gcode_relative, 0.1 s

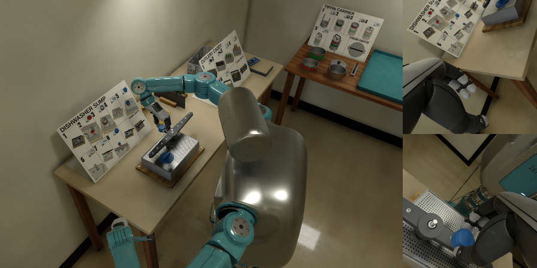R 480 -301 188, 0 0 -100, -93 36 0, 26, tips 15 24 125, 24 65 126, 6 65 125. L 418 239 168, 0 0 -100, -64 77 0, 42, tips 15 -19 125, 24 -76 125, 6 -75 125. Base. Camera 62 694 1241, 16 -68 -71, -96 -26 4

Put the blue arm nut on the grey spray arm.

T1 G91 G1 X-6.2 Y-9.0 Z1.2 A0.0 B0.1 C7.0 S11.1
T2 G91 G1 X0.0 Y0.0 Z0.0 A0.0 B0.0 C0.0 S42.1
